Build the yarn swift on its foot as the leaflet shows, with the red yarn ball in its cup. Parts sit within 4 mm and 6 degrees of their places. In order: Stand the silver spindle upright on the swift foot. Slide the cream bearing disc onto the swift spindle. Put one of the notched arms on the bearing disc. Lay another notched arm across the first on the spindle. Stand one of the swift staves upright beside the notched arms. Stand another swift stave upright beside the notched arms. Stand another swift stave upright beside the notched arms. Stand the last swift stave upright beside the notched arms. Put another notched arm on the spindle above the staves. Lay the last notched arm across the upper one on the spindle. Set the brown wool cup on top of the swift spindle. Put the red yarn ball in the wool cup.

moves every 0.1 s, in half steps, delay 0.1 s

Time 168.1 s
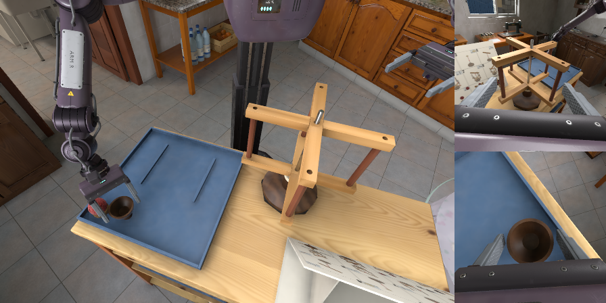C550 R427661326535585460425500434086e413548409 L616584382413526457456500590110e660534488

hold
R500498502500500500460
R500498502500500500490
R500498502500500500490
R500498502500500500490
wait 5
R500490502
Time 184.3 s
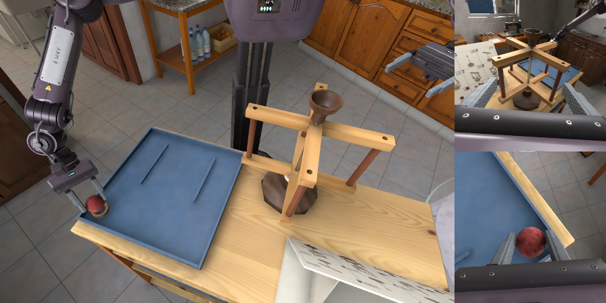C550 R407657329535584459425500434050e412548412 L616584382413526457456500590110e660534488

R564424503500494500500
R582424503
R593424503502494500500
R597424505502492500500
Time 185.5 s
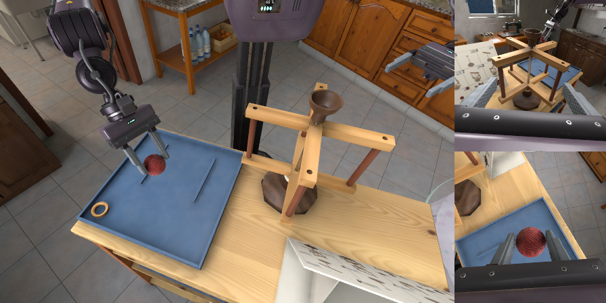C550 R465608332540585465434500425050e407540424 L616584382413526457456500590110e660534488

R604432511500494500500e518478447
R603432514500494500500e521470443
R603432514500492500500
R603436516500492500500
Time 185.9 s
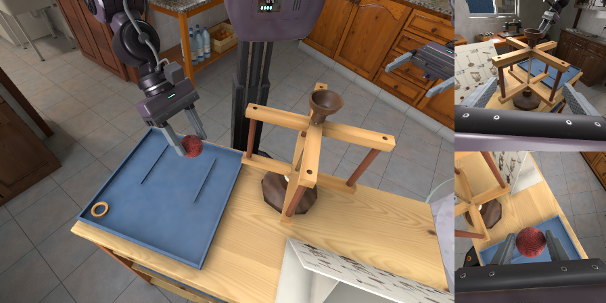C550 R491592334542585466437500422050e412534410 L616584382413526457456500590110e660534488

R606438517500494498500
R606438521500494498500
R607440523500494500500e557454431
R607444525500494500500e562448436
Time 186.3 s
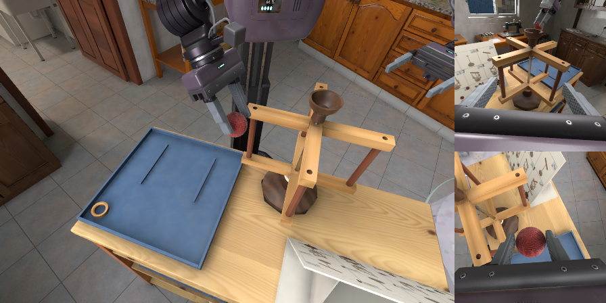C550 R512580337543584468441500419050e419528399 L617584382413526457456500590110e660534488

R608450529500492500500
R609454533500492498500
R605460535500494498500
R597470537500494498500
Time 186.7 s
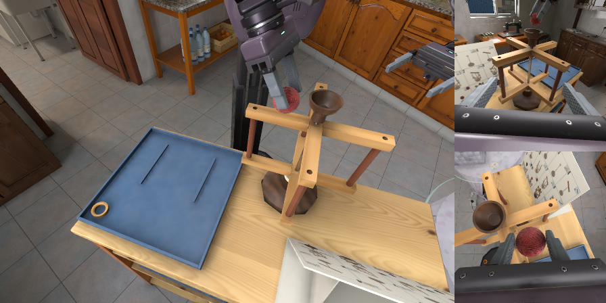C550 R536568343545585471445500416050e435517385 L617584382413526457456500590110e660534488

R579486537
R559500531500496500500e555482479
R535510519
R517516511
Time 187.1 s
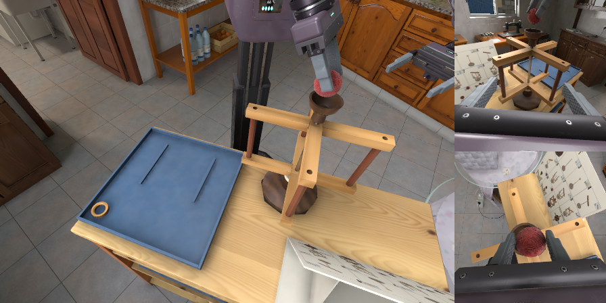C550 R556566351545585473449500414050e451511378 L617584382413526457456500590110e660534489

R506514507
R499510504
hold
hold
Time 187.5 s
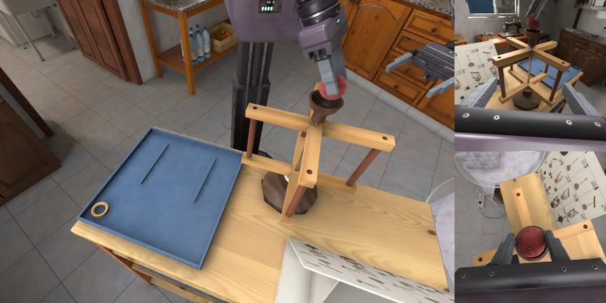C550 R558568352546585473449500414050e452512377 L617584382413526457456500590110e660534489

hold
hold
R496500501
R492500502
hold
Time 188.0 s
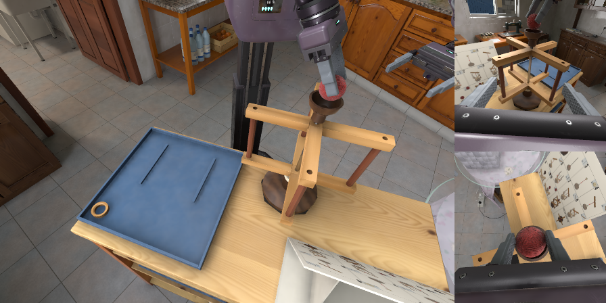C550 R558569352546585473449500414050e452512377 L617584382413526457456500590110e660534489

hold
hold
hold
R498502502
R496504503
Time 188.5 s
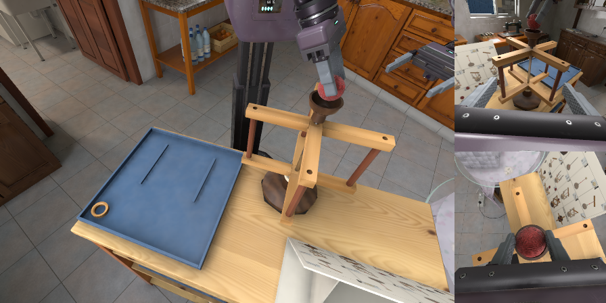C550 R558569352546585473449500414050e452512377 L617584382413526457456500590110e660534489

R496510503
R496514501
R496518503
R496518503
